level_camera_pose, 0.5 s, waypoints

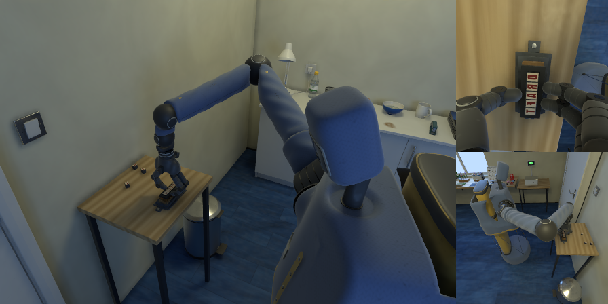R -226 820 971, 0 100 -1, 90 0 -43, 33, tips 0 -29 158, 15 27 160, -15 26 159. Base. Camera 1658, 1 54 84, 100 -2 0
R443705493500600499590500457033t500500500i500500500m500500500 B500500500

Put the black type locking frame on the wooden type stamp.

R443706493500600501591500458043t500495500i500505500m500505500
